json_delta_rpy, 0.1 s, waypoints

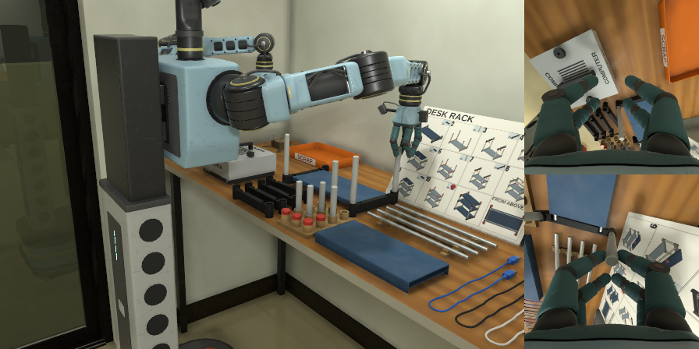R 611 -199 942, -1 -1 -100, 96 28 -1, 11, tips 19 -13 131, 19 14 131, -19 7 128, -19 -9 128. L 463 301 999, 0 0 -100, 94 -35 0, 34, tips 19 25 131, 19 -25 131, -19 -25 131, -19 25 131. Base. Camera -438 -1070 1297, 52 80 -31, 84 -54 1

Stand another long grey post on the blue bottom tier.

{"right": {"position": {"x": -0.1, "y": 0.0, "z": 0.0}, "rotation": {"roll": 0.5, "pitch": 0.0, "yaw": 0.5}, "grip": 0.00, "index": {"index_x": 0.0, "index_y": -0.4, "index_z": -0.5}, "middle": {"middle_x": 0.0, "middle_y": -0.1, "middle_z": -0.1}, "ring": {"ring_x": 0.0, "ring_y": 0.1, "ring_z": -0.1}}, "left": {"position": {"x": -8.0, "y": -36.5, "z": -2.3}, "rotation": {"roll": -0.1, "pitch": 0.0, "yaw": -8.7}, "grip": 0.18, "thumb": {"thumb_x": 0.0, "thumb_y": -5.5, "thumb_z": -1.0}, "index": {"index_x": 0.0, "index_y": 6.5, "index_z": -0.5}, "middle": {"middle_x": 0.0, "middle_y": 6.5, "middle_z": -1.0}, "ring": {"ring_x": 0.0, "ring_y": -6.5, "ring_z": -1.0}}, "base": {"forward": -0.1, "left": 0.1, "turn_left": 0.0}}
